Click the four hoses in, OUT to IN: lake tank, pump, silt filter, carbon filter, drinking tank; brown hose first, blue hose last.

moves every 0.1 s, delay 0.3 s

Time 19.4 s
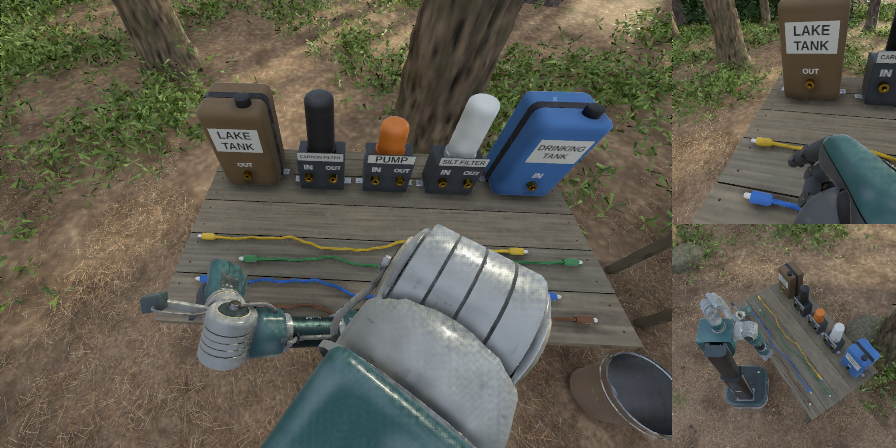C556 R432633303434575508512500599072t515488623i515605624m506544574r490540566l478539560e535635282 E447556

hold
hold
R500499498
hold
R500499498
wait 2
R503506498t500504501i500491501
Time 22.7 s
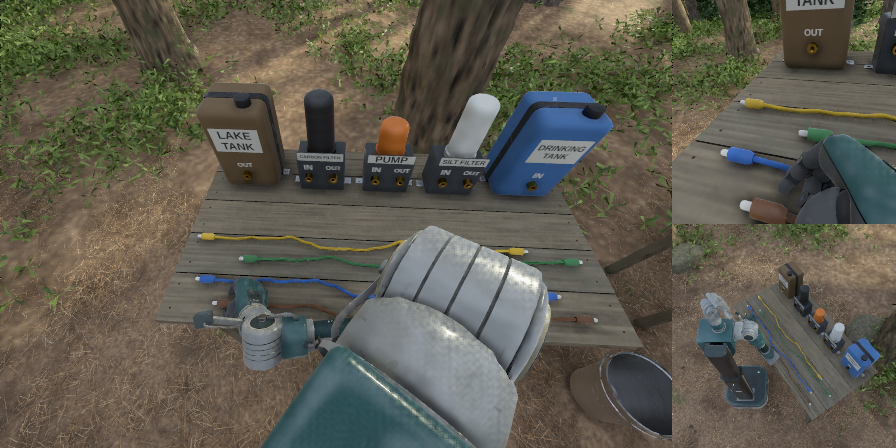C556 R436659304434575504506500600019t516523625i515571625m506543574r490540566l479539560e549632285 E447556

hold
Rt496499499
Ri498500500
R500507498t495499500
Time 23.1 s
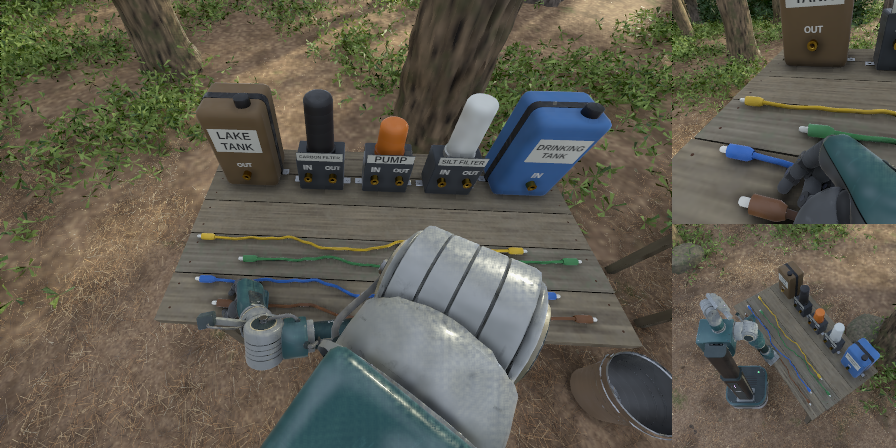C556 R435660304433574504505500600019t518523624i516570625m506543574r490540566l479539560e549632285 E447556

R500503498t496501500
R501499497t498508499i500493499m500500499r500500498l500500499
R501499498t499514497i501486497m500500497r500500497l501500497
R501499498500499499500t500514497
Rt499494501i499506501m500500502r500500501l500500501
Rt499490502i499510502m500500502l500500502
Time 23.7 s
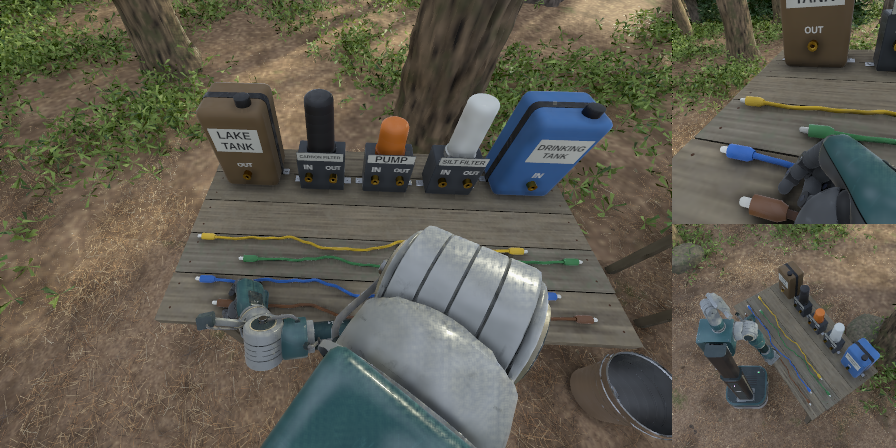C556 R436660303434575504506500600015t516526624i515568625m506543573r490540565l479539559e550632284 E447556

Rt499488502i499511502m500500502
Rt500508499i501492499l501500500
Rt502523494i503476493m500500497r500500497l500500497
Rt503535488i505466487l501500497
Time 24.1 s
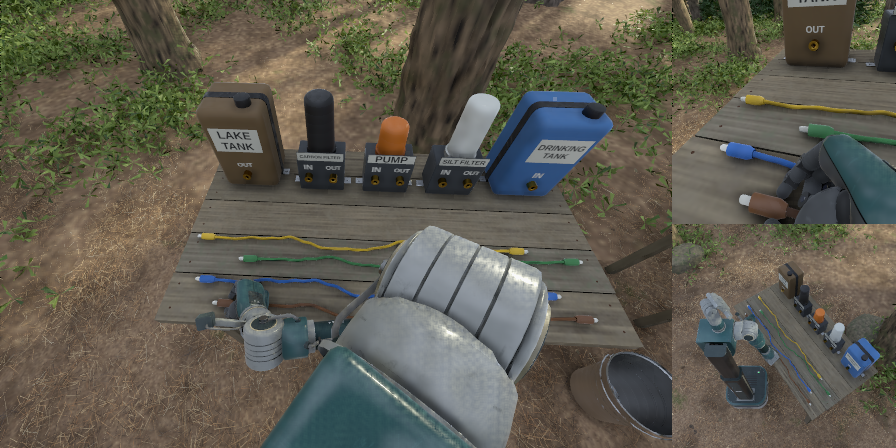C556 R436659303434575503505500600017t515525624i515570625m506543574r490540565l479539559e550632284 E447556

Rt503528489i504474488m500500497r500500497
Rt502520493i503481493m500500497r500500497l501501498
Rt501511497i501489497m500500497l500500498
Rt501509497i500491497m500500497r500500497l500500498
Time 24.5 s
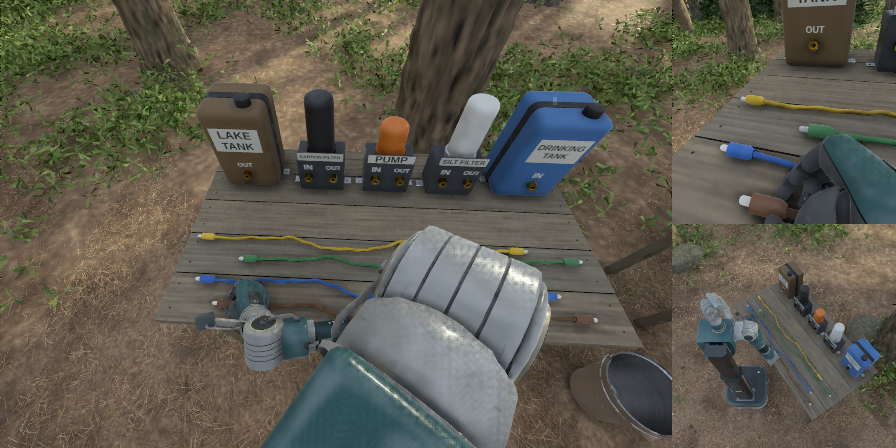C556 R436660303434575503505500600004t516533623i516560624m506543571r490540563l479539557e550632284 E447556

Rm500500497r500500497l500500498
Rm500500497l500501498
hold
Rm500500497r500501498l500501498
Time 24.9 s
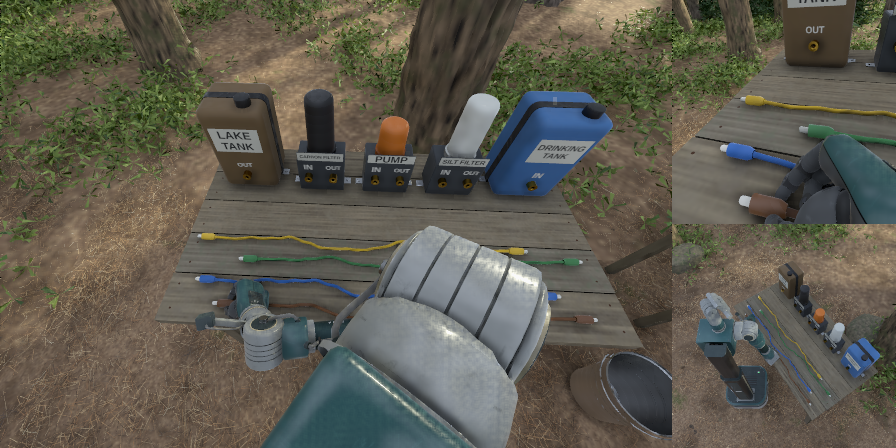C556 R436659303434575503505500600005t515533623i516561624m506543568r490540560l479540555e550632284 E447556

R500496499
R500489499
R499479500500501500500t501511497i502489497m500501499r500501499l500501499
R499471501500502501500e494501503
R499466505499506501500e489503501
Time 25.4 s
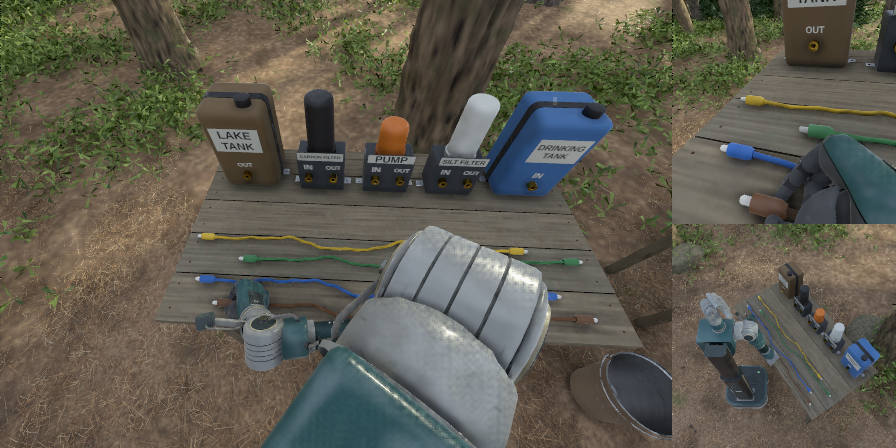C556 R436658303434575503505500600005t515533623i516561624m506544564r490541557l478541552e550632284 E447556

R498466512498511502500t501512497i502488496m500501500r499501499e482505495
R497472516497516503500t501513496i502486495e476507489
R497480518497518504500t501512497i502488496r499501499e474508488
R498488519497519503500r500501500e475507488
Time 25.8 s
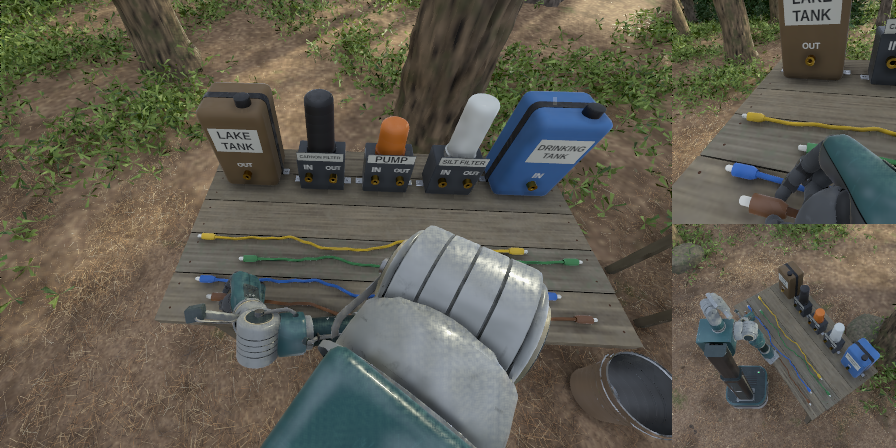C556 R436646305434574506511501599005t515533623i516561625m506544563r490542556l478542551e545633284 E447556

R498493520497519503500e475505493
R498495520497519503500i501488496e476502503
R498496520497519504500e476501506
R497498521498519504500e476501501
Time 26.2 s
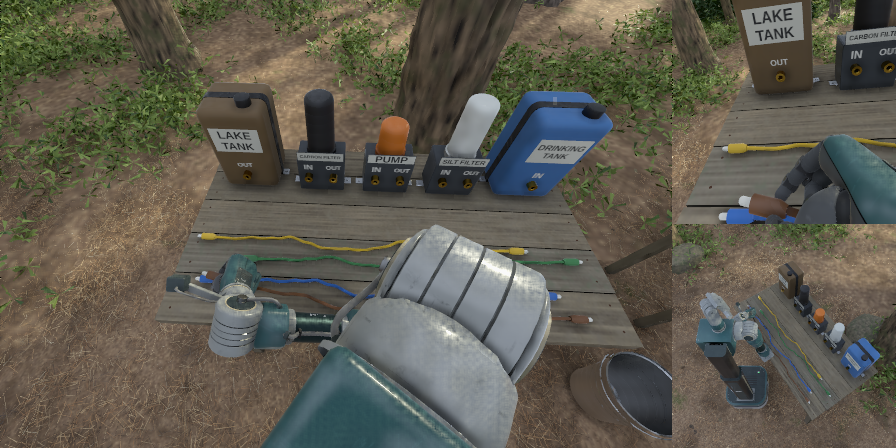C556 R435639314433572520535507593005t515533624i517561625m506545563r490543556l478542551e534636279 E447556

R497500520497519503500e475501496
R497500520497518503500e474500495
R498500521497518503500e473500496
R498500521497519503500e472499497
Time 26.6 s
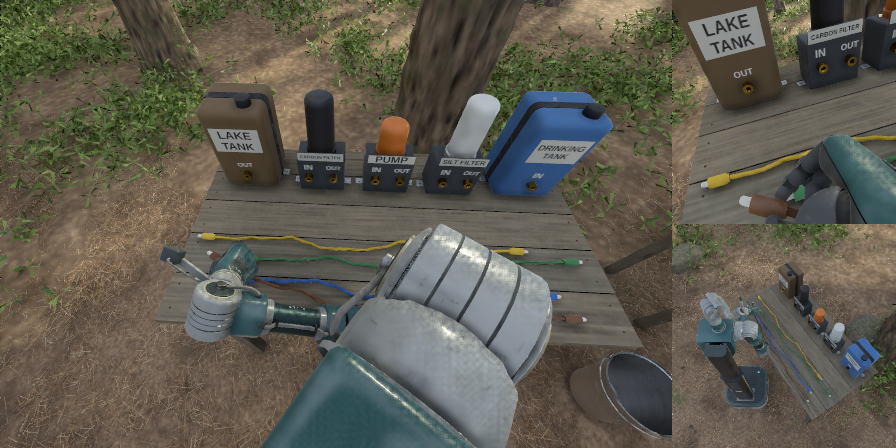C556 R435638324437570534558514580005t515533624i516561624m506545563r490543556l478542551e524636280 E447556

R497500521497519504500
R497500521497519504500
R497500521497519503500
R497500520497518503500e473493508
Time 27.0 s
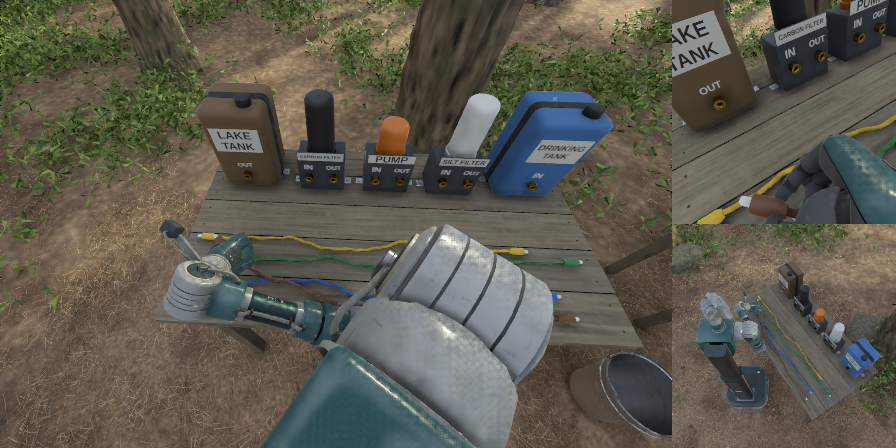C556 R434638333444569546576521561005t515533624i516561624m506545563r490543556l478542551e513636279 E447556

R497500521497518503500e476491517
R498500522498519503500e477490518
R497500522497519503500e476488517
R497501521497518504500e477487519
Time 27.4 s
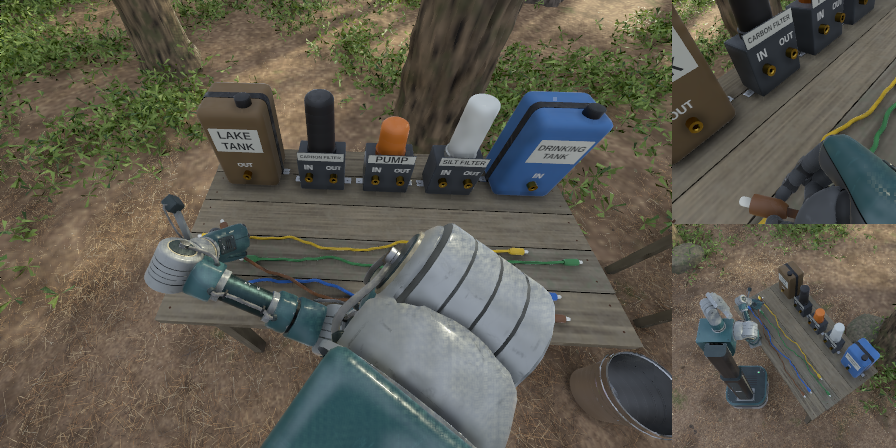C556 R433639343454569556588528538005t515533624i516561624m506545563r490543556l478542551e502633282 E447556

R497500522497518504500e477486519
R498502526497518503500e475485517
R497504531497518503500e474482518
R498507534498514503500
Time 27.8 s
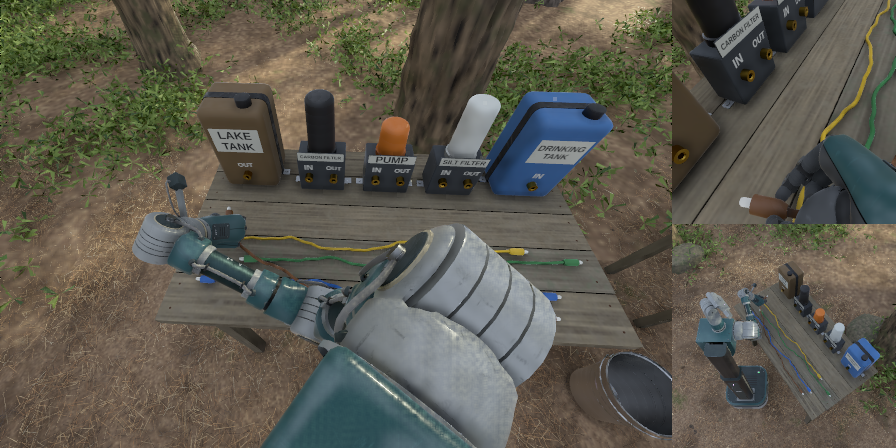C556 R432640353467570563593534512005t514533624i516561625m506545563r490543556l478542551e492628289 E447556

R499509534499508502500t503514496i502487496
R501510528t503517494i503483494e490490511
R501509520t503520493i503480493
R501507510t504522491i504477490
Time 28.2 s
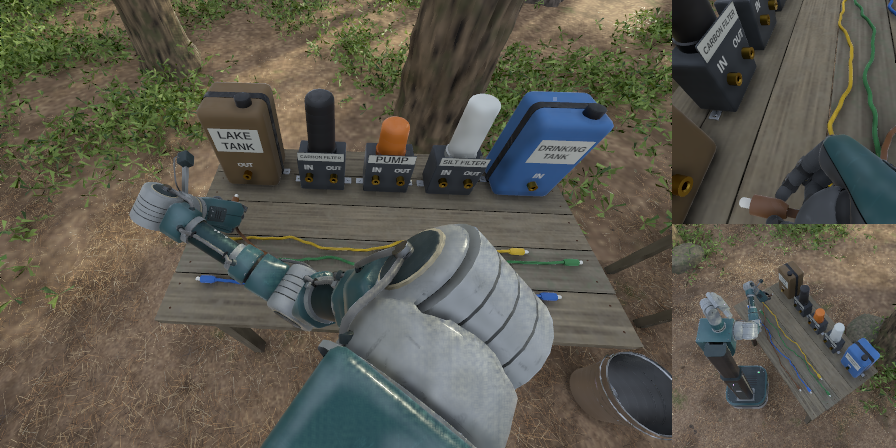C556 R432642366479571567592537489005t514533624i516561625m506545563r490543556l478542551e484621296 E447556

R501502504500500500500t504520492i504479491
Rt502512496i502487496m500500499r500501499
R500499499t502511496i502488496
R500500498
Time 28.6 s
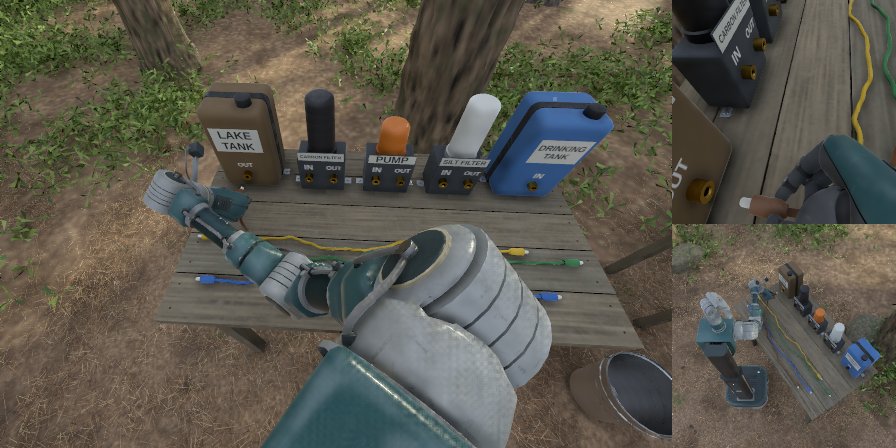C556 R432646374479572567592537488004t515534624i516561625m506545563r490543556l478542551e483619298 E447556

R500500500
R501499505
R502499511501501500500
R502500515
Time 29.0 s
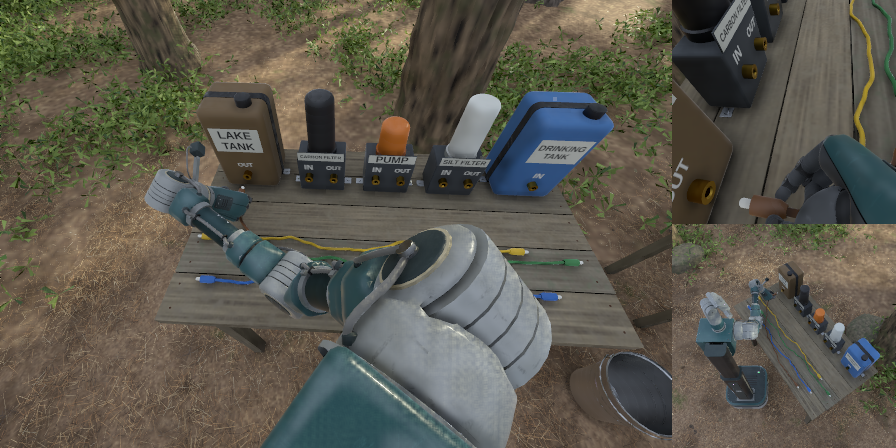C556 R432646374479572567592537488005t515533623i516561625m506545562r490544555l478542551e482619298 E447556

R502500515501501500500
R501500511501501500500
R501499508
R501498507
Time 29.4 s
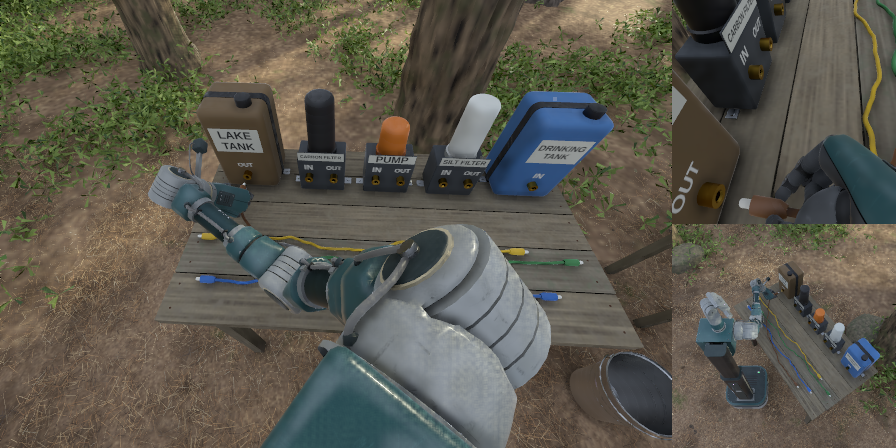C556 R432646380480571567592537488005t515533623i516561625m506545562r490544555l478542551e482617301 E447556

R501499508
R501500508
R501499506
Rt503513496i502486495m500500501
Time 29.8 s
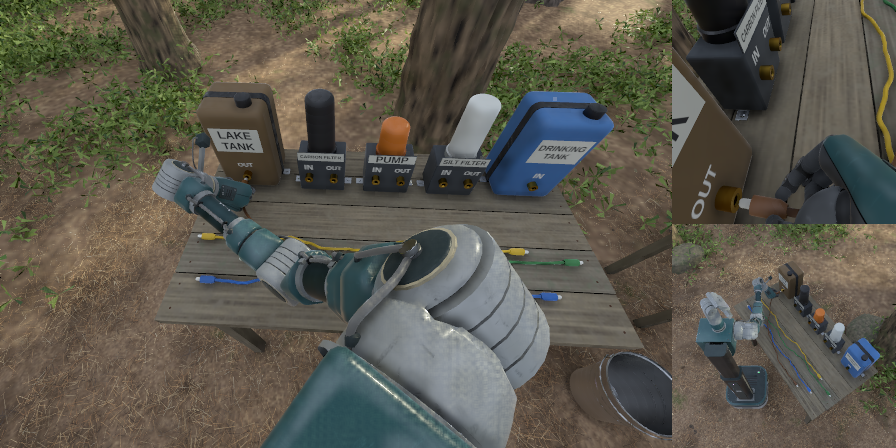C556 R433646384481571568592537487005t515533623i516561625m506545562r490544555l478542551e481615303 E447556

Rt504516495i503483494
Rt505519493i504480492
Rt505522492i504477491
R501498503500499500500t506529487i506471485
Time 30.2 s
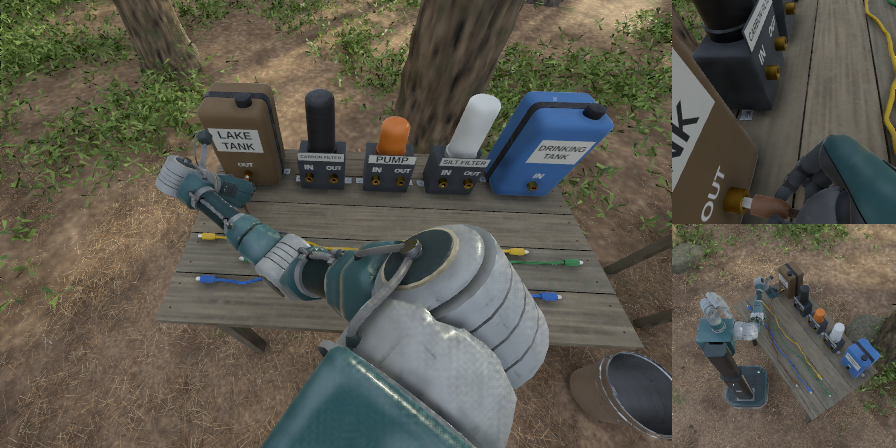C556 R433647386481571568592537487005t514533623i515561625m506545562r490544555l478542551e481615305 E447556

R501497506499498500500t506531486i506469484
R501496508498498500500t507532485i507468483
R500497509
R500497511
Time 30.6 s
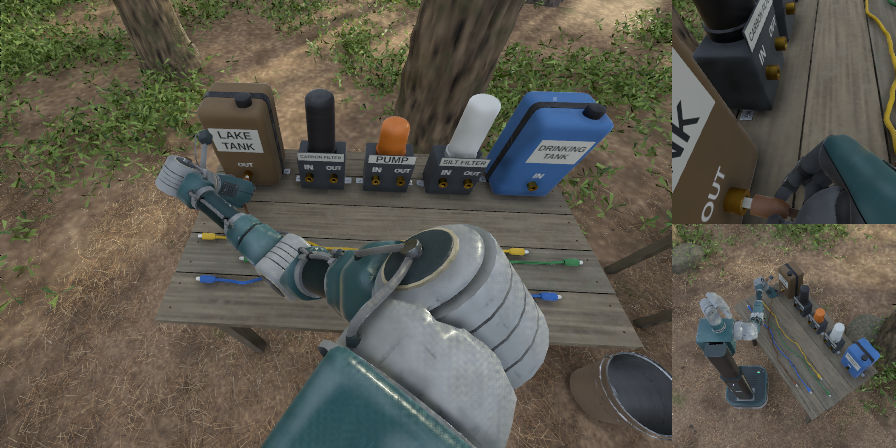C556 R433646386480571567592537488004t514534623i516561625m507545563r490544555l478542551e481614305 E447556

R500498513
R500497514t506531486
R500497514
R500498514
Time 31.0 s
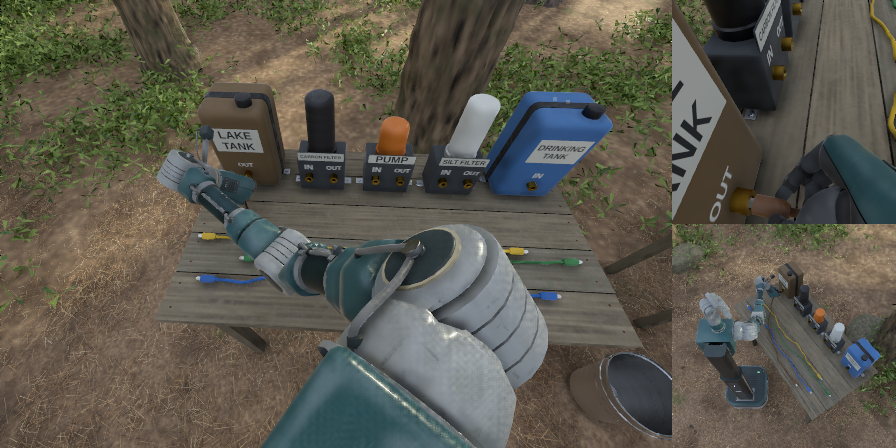C556 R433646389480573565592536488003t513535623i515561625m507545563r490544555l478542551e480613308 E447556

R500499512
hold
hold
R500500504501499500500t505515495i503482494
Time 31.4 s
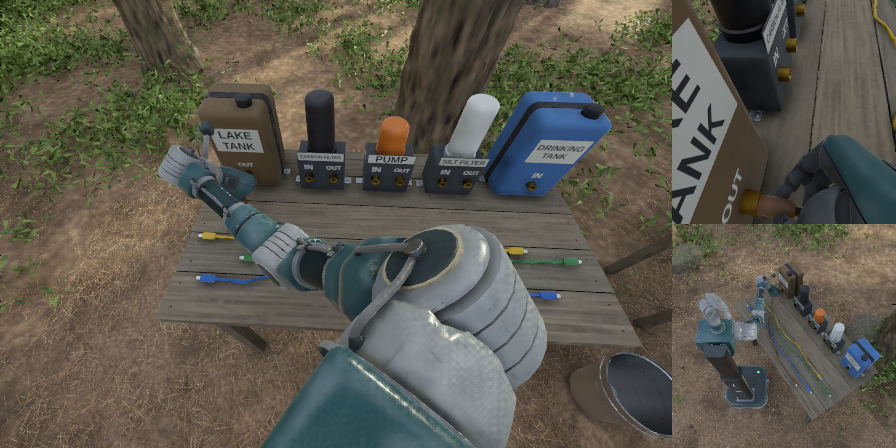C556 R432645391480573565592537487002t509537622i515563625m507545563r490544555l478542551e479611310 E447556

R500500499500500500500t501500500i500499500
R500500498t500499500i500501500
R500500499t500499500i500502500
Rt500499500i500501500
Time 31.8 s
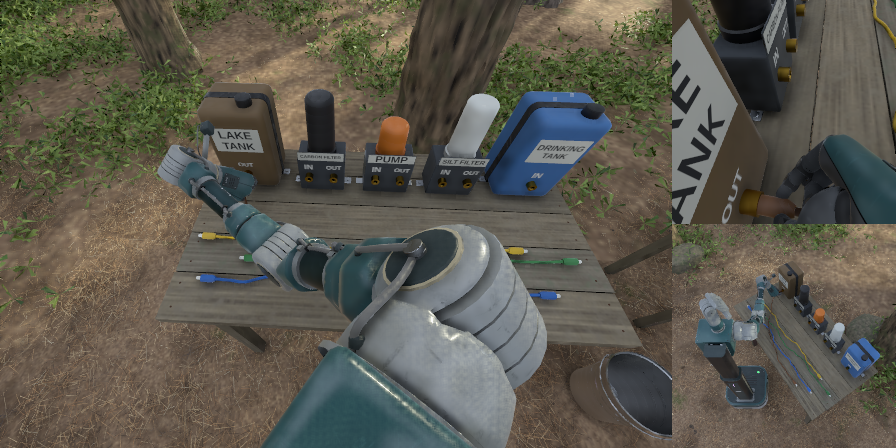C556 R432645390480574564592537487003t508536622i515563625m507545563r490544555l478542551e479612308 E447556

Rt500498500i500502500
Rt503492501i500505500m500498503r500498504l500499503
Rt505490502i500505500m500499506r500499504
Rt505493502i500503500m500500507r500498507l501498506
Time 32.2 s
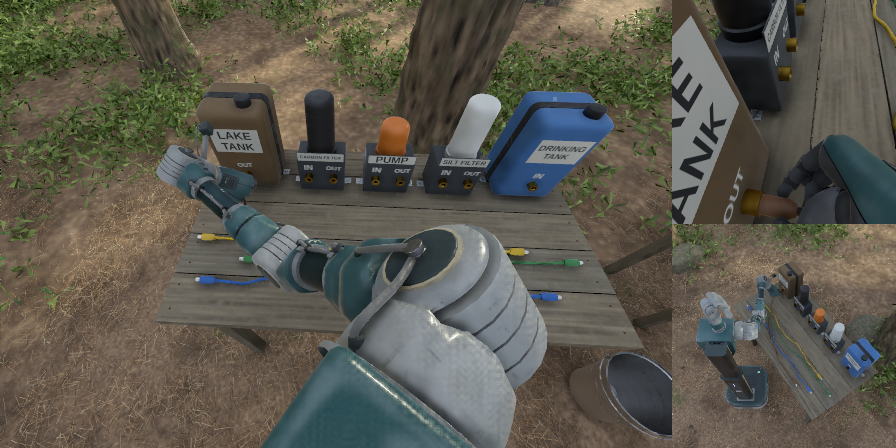C556 R433645389480574565592537487007t508534622i515566625m507545563r490544555l478542551e480612307 E447556

R500497497t504495501i500501500m500500506r500499503l500499503
R500490492m500500502l500500503
R502483486m500500502r500500502l500500502
R512478481m500500502
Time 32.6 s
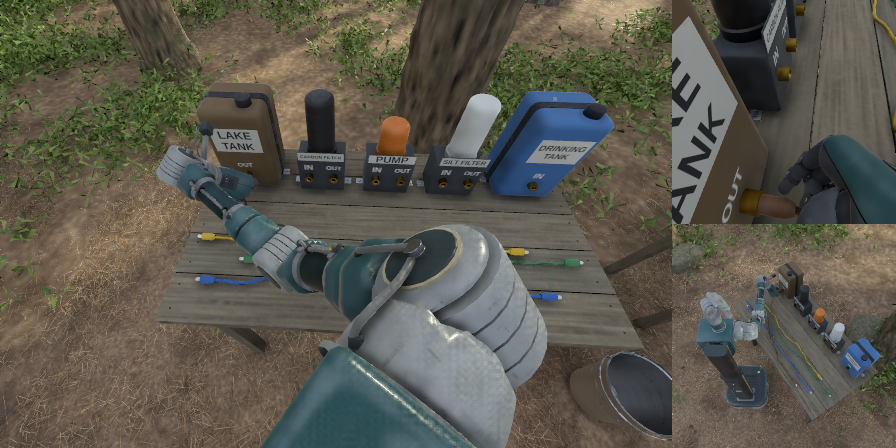C556 R433645389480574565592537487017t513525624i515570625m507544570r490541562l478540556e480612307 E447556

R525478480t501499500m500499503r500500502
R540483481500503499500m500500502r500500502l501500501e527520494
R550488484499506499500m500500502e530520494
R554493486499508498500e519518484
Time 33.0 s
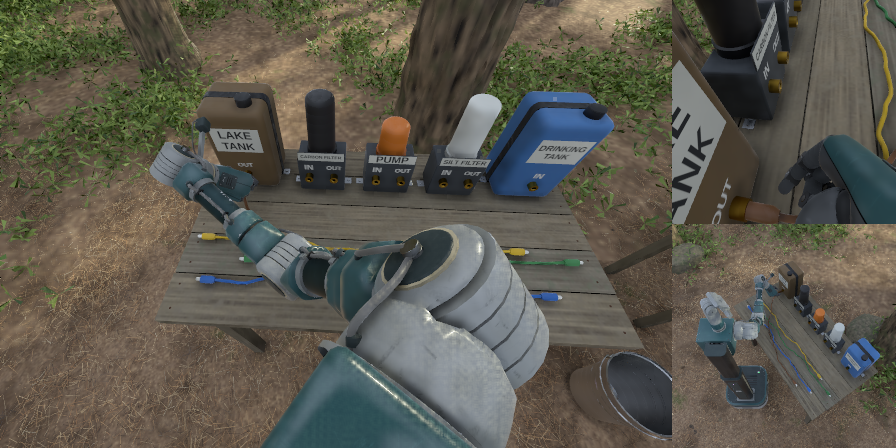C556 R438637382479574565592537487019t515524624i515571625m507543572r490541563l478540558e484617303 E447556

R555496488498511498500r500499501l500499501e505514473
R554498488497514497500e495509470
R555498489497516496500r500499501e491504474
R555499489497517496500e490502480
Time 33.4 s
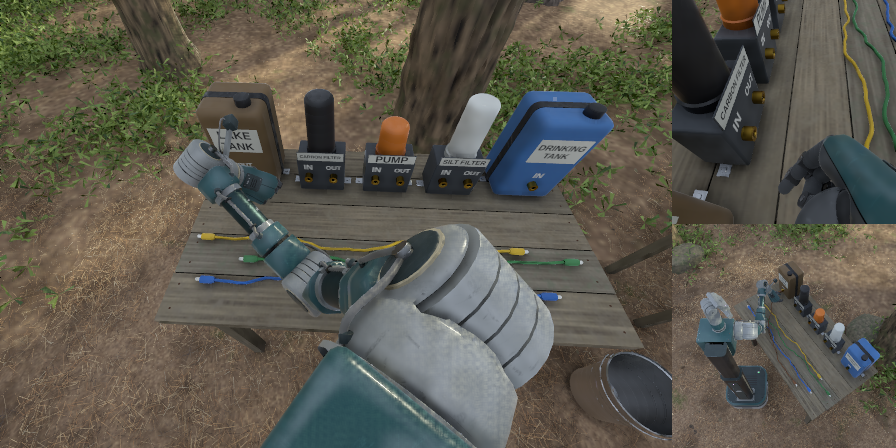C556 R459634377488575565591535477019t515523624i515571625m507543574r490541565l479540559e491625296 E447556

R555499490497518496500e491500485
R555499490497518495500e493499491
R555498490497518495500e495499495
R555498488497518496500e496499498
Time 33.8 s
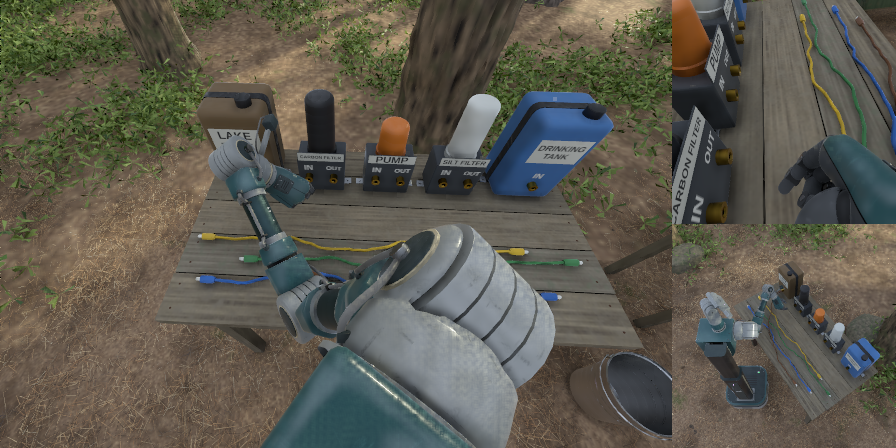C556 R483634373506578562585529455019t515523624i515571625m507543574r490540566l478539560e489626288 E447556

R554499486497518496500e498499499
R553500483497517496500e499499499
R552501480497517496500e501500500
R551501477497518496500e502501500
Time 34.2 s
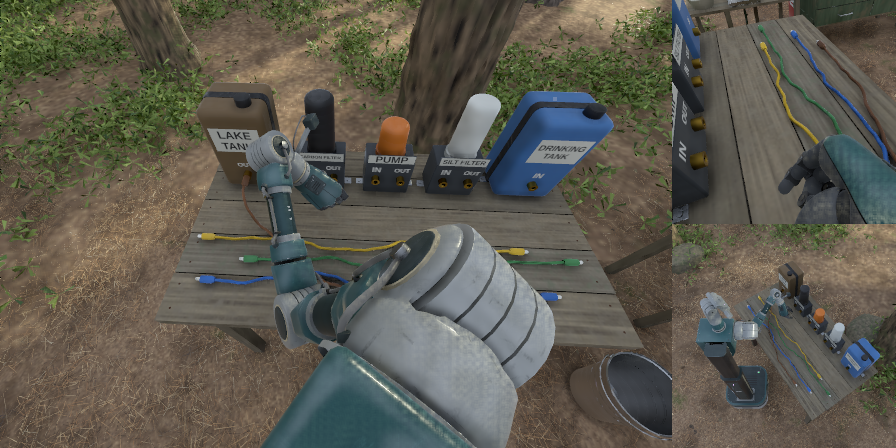C556 R507634368525580554572522435019t515523624i515571625m507543574r490540566l478539560e487626286 E447556

R549502474497518496500e503502501
R548502472497517496500e504503499
R547503469497517496500e506503499
R546503468497517496500e507503500
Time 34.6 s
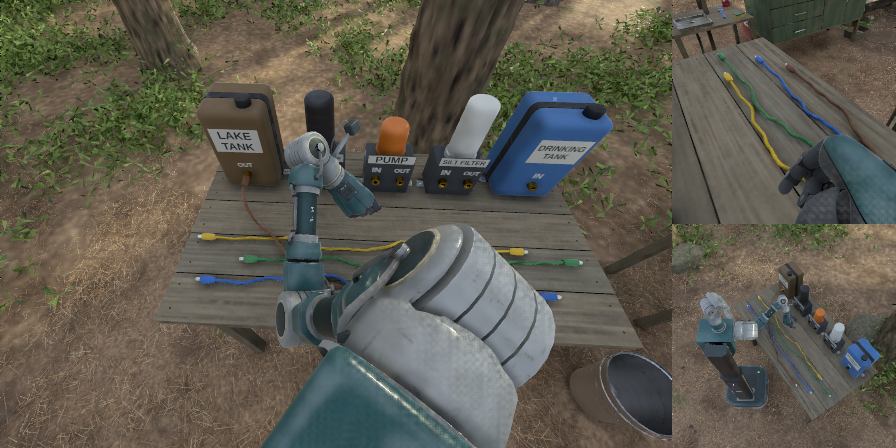C556 R529635359541581543555515418019t515523624i515571625m507543574r490540566l478539560e488627285 E447556

R545503467497518496500e509504501
R545503467497518496500e511504503
R546503467497517496500e514505505
R546503467497517496500e516505506
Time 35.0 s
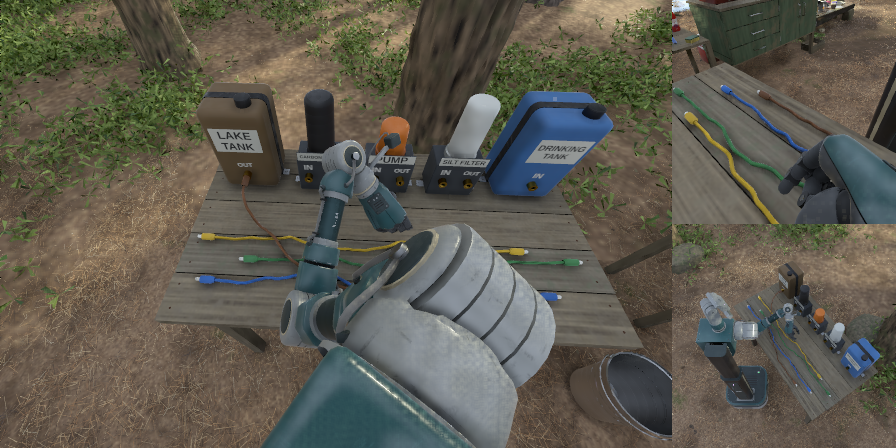C556 R548636345554580527534509406019t515523624i515571625m507543574r490540566l478539560e491628284 E447556

R546503467497516496500e519506507
R545504467497514497500e521506505
R546504466498512497500e522506503
R545505464498510498500e511502505
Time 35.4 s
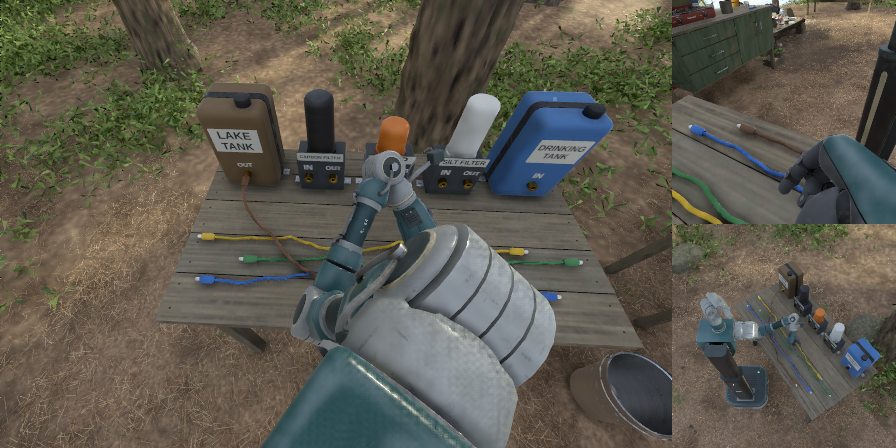C556 R568638331563577509511503401019t515523624i515571625m507543574r490540566l478539560e497630286 E447556

R543507462499507499500e498497509
R536511460499504499500e488494509
R530515459e485493507
R520517461500500500500e482493504
